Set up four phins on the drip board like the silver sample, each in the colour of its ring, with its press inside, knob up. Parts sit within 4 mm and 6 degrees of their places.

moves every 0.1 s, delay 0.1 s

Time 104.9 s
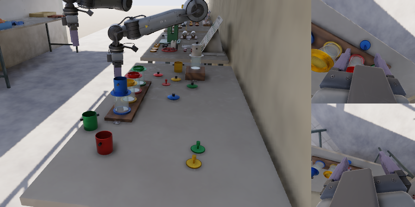C524 R402560562500600500463500593094e452514634 L455599540498600500477500597073e543520547

L498510503501501499500
L499505502
hold
hold
hold
hold
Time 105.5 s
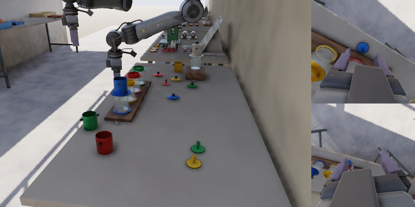C524 R402560562500600500463500593094e452514634 L454604542500600500479500598073e539520547

L501505500500500500460
L501510499500500500460
L500514499500500500460
L500515500
L500511500500500500466
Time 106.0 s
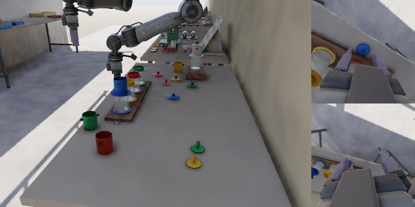C524 R402560562500600500463500593094e452514634 L454609541500600500479500598057e538521547

L500507500
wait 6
L500500500500500500477
hold
hold
hold
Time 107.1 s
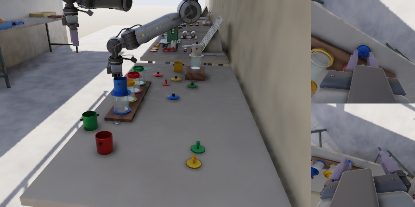C524 R402560562500600500463500593094e452514634 L454612541500600500479500598030e537521547

hold
hold
hold
hold
L500497500500500500496
L500492500
